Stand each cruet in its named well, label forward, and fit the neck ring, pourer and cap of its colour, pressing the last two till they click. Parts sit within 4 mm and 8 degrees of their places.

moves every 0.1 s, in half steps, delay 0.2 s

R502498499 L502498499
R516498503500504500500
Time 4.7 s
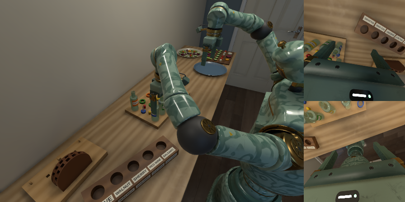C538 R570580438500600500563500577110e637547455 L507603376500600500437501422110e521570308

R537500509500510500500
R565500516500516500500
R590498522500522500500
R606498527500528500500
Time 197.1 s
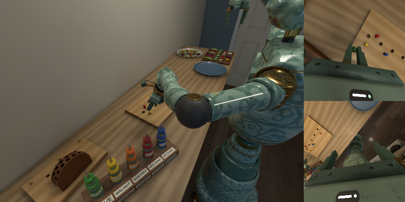C538 R623549501500600500594500534110e687527513 L490629402462591514534500594015e522567325

L449470406
L449470406
L450468404
L450470404
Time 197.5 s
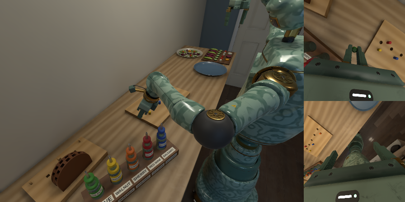C538 R623549501500600500594500534110e687527513 L478622379462591514534500594015e532567307

L451470406
L451470406
L451468406
L451470406
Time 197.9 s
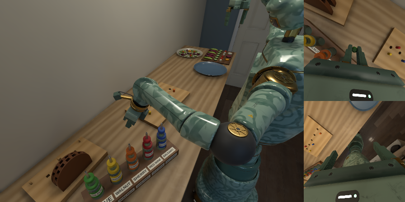C538 R623549501500600500594500534110e687527513 L468617361462592514534499594015e537568300

L451472406
L451472406
L450472404
L450474404
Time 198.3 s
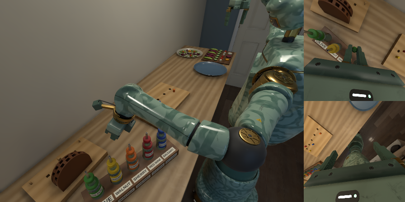C538 R623549501500600500594500534110e687527513 L458610341463592515534499594015e541569297

L451478406
L453482411
Re502500499 L461492426e476482527
L470500444
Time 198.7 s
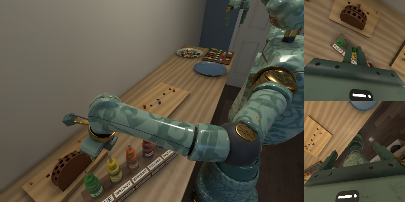C538 R623549501500600500594500534110e687527513 L447605321463592516535498594015e539567299

L483506467
L492516488
L498518499
L500516500
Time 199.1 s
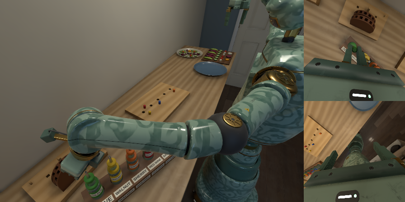C538 R623549501500600500594500534110e687527513 L441606311462591515534499594015e534565304

hold
L502504499
hold
hold
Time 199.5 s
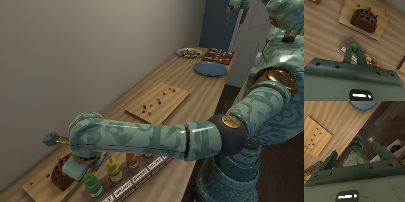C538 R623549501500600500594500534110e687527513 L441609311462591515534499594015e534566304

L500498500
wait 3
L501502502
L499506504498500501500
L499508502
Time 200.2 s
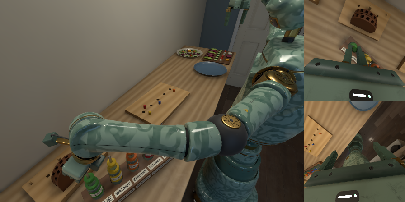C538 R623549501500600500594500534110e687527513 L441609311462591515534499594015e534566304

L500506500
L500506500
L502506499
L502504499
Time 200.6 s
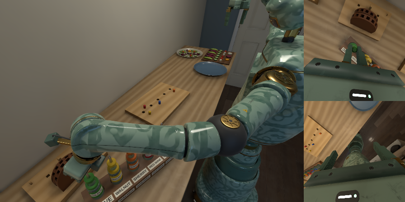C538 R623549501500600500594500534110e687527513 L441611311462591514534500594015e534566304

hold
L500500500
hold
L500500500
L500508500
L502516499
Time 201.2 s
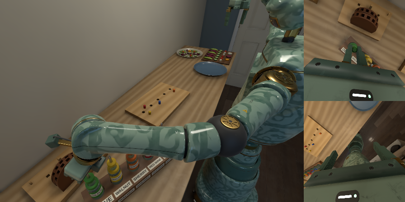C538 R623549501500600500594500534110e687527513 L441612311462591514534500594015e534566304

L502520499
L500518500
L500516500
L499522498
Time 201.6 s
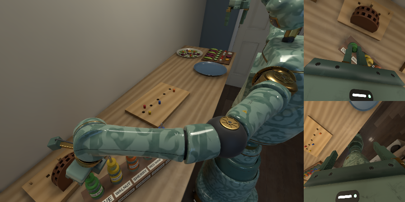C538 R623549501500600500594500534110e687527513 L441615311462591514534500594015e534567304

L499526498
L499528498
hold
hold
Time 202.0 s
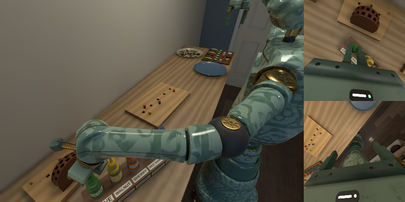C538 R624549501499600500594500534110e687527513 L441616311461591515534500594015e535568303

hold
hold
L498508499
L498502499499500498516
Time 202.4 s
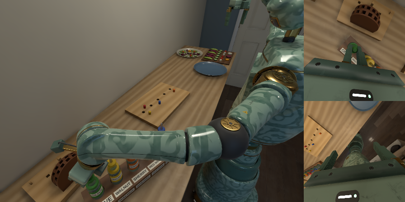C538 R624549501499600500594500534110e687527513 L441617311461591515534500594015e535568303

hold
hold
hold
L502494501
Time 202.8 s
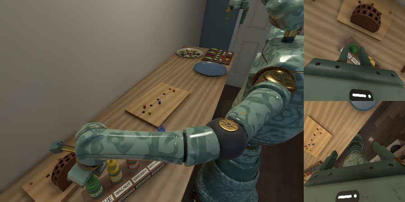C538 R623549500500600500594500534110e687527513 L441618311462591514534500594031e535568304

L502476499
L503456503
L513440525499500498500
L525440551499500496500
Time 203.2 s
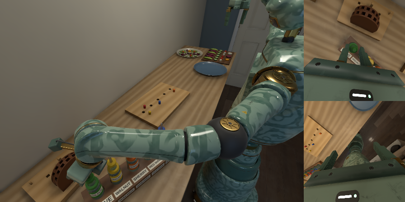C538 R623549501500600500594500534110e687527513 L441614311462591514534500594031e535567304

L534468578
L541500595499500498500
L546522599499500496500
L546532599
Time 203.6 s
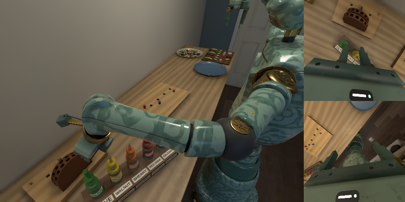C538 R623549501500600500594500534110e687527513 L447605324463592513534500594031e537566301

L544536600501500496500
L544536600
L546536599
L546534599499500496500
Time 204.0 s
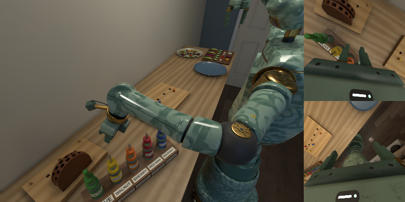C538 R623549501500600500594500534110e687527513 L456612345465593512534500594031e538567300

L546534599e473492530
L544534598e470490535
L544534598501502498500e470492542
L546534597501502496500
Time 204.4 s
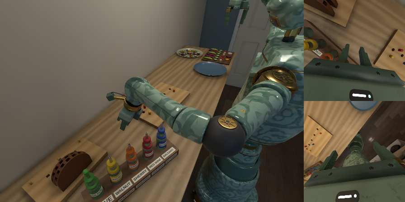C538 R623549501500600500594500534110e687526513 L467620368466593511533501594031e532566306

L546534597501500496500
L546534597
L546534599499500498500
L544534598499500498500
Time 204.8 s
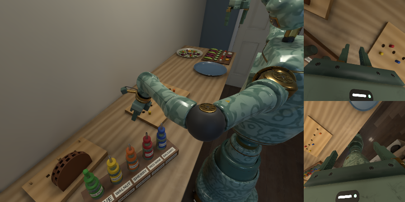C538 R623549501500600500594500534110e687527513 L476627387468594511533501594031e527566315

L546536597499500496500
L544538592
L540540584e482512576
L534540569499502498500e488512568
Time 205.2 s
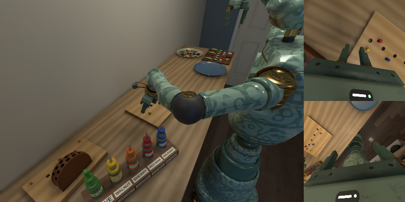C538 R623549501500600500594500534110e687527513 L485635407470595509533501594031e520568331

L521532544
L510524522502500499500
L504514507
L502506501
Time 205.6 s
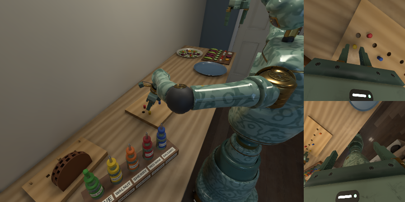C538 R623549501500600500594500534110e687527513 L491643420471595509533501594031e517572346

L500500500500500500500
L500500500
hold
hold
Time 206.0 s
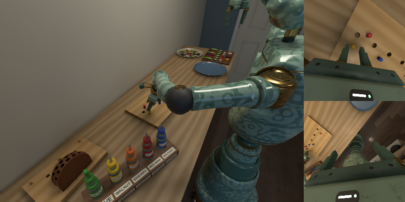C538 R623549501500600500594500534110e687527513 L491644421471595510533501594031e517572346

hold
L500512500
L500524500
L499536498
L499538498
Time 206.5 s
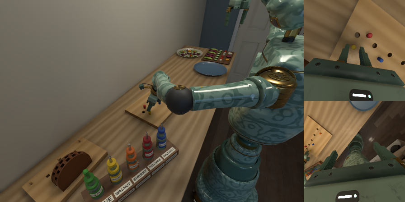C538 R623549501500600500594500534110e687527513 L491646421471595510533501594031e517573346

L499532498
L500518500500500500497
L502510499
hold
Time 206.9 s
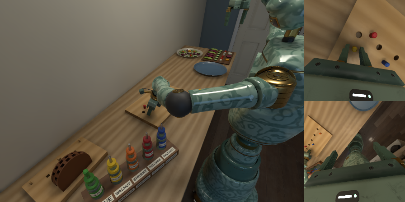C538 R623549501500600500594500534110e687527513 L491653421471595510533501594031e517577347

hold
L500498500500500500472
hold
hold
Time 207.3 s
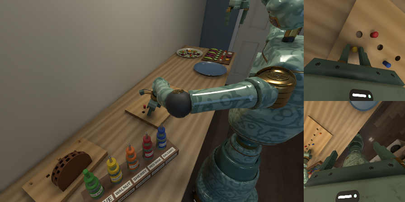C538 R623549501500600500594500534110e687527513 L491654421471595509533501594016e517578348

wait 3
L498482492
L495462481
L485450452
L475446426
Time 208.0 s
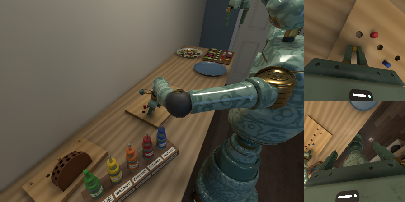C538 R623549501500600500594500534110e687527513 L491653420471595509533501594015e517577347

L471446411
L468448409
L468452409500500500500
L468452407
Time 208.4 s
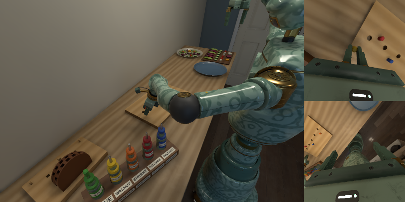C538 R623549501500600500594500534110e687527513 L486642407471595510533501594015e519571333

L469452405
L467454405
L468454407
L468454407
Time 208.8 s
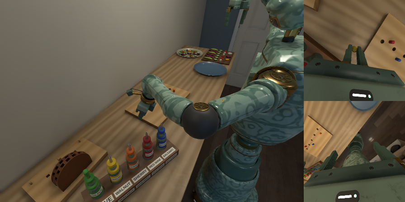C538 R623549501500600500594500534110e687527513 L479630384471595510534500594015e528568313

L468456407
L467456405
L467454405
L469456405
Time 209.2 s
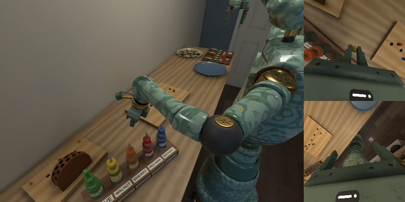C538 R623549501500600500594500534110e687527513 L472622367471595510534500594015e534568305

L467456405
L467458403
L468462407
L471468411
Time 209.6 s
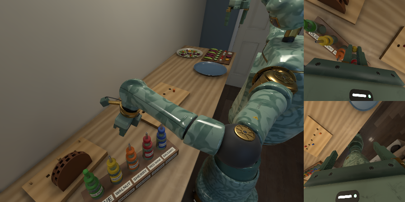C538 R623549501500600500594500534110e687527513 L465612347471595511534499594015e539568298

L475480424
L482492443
L489504468
L497514488
